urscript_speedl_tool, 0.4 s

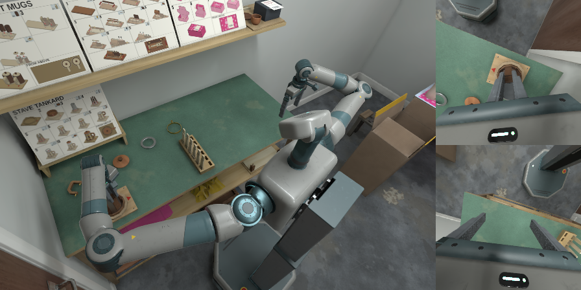R 444 930 1013, 0 100 0, -72 0 -69, 128. L -414 1051 518, 1 100 -1, -43 0 -90, 21. Base. Camera 1226, 4 78 62, 100 -6 0

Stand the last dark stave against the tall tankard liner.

speedl(in_tool([0.000, 0.000, 0.000, 0.00, 0.00, 0.00]), a=5) # right
rq_move(0) # right
speedl(in_tool([0.000, -0.005, 0.003, 0.00, 0.00, 0.00]), a=5) # left
rq_move(255) # left
set_base([0.000, 0.000, 0.000])
